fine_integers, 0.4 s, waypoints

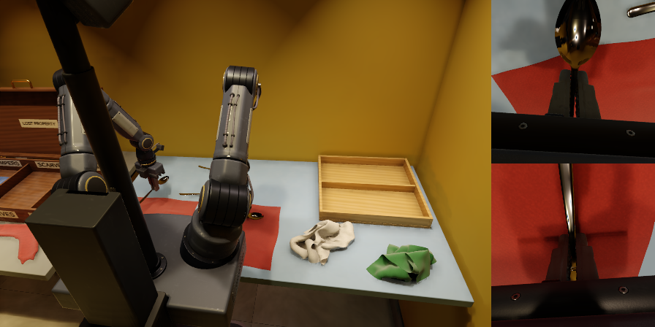R 355 -167 794, 0 0 -100, 100 0 0, 6. L 426 208 847, 0 0 -100, -33 -94 0, 5. Base. Camera -511 -392 1634, 81 18 -56, 17 -98 -7
35477,-16726,79352,-22238,-22145,40,555,42594,20769,84742,30975,-5239,-17,546,0,0,0

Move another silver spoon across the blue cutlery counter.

35480,-16729,79365,-22231,-22147,23,268,39973,19463,84751,28953,-12177,-51,332,-1,-3,0
